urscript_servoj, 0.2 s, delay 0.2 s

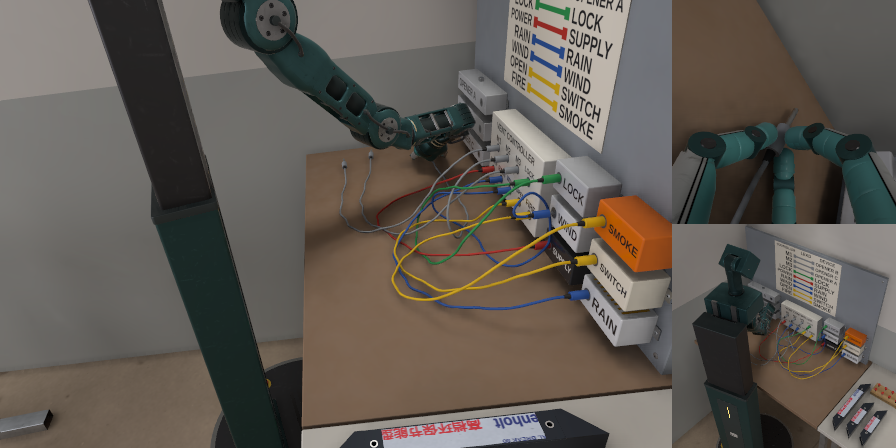R joints -16 36 48 47 -94 -12, 557 322 25, 32 80 -51, 90 -9 43, 11, tips 0 -16 153, 9 5 150, -14 8 152. Torso joints 677. Base. Camera -55 -872 605, 21 83 -52, 94 -31 -11
servoj([-0.2750, 0.6220, 0.8464, 0.8246, -1.6396, -0.2032])
rq_move(236)
set_thumb([0.000, -0.016, 0.153])
set_index([0.009, 0.005, 0.150])
set_middle([-0.014, 0.008, 0.152])
set_torso([0.677])
set_base([0.000, 0.000, 0.0000])

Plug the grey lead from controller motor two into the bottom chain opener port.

servoj([-0.2966, 0.4313, 1.3064, 0.8033, -1.6454, 0.1454])
rq_move(255)
set_thumb([0.000, -0.011, 0.151])
set_middle([-0.009, 0.005, 0.150])
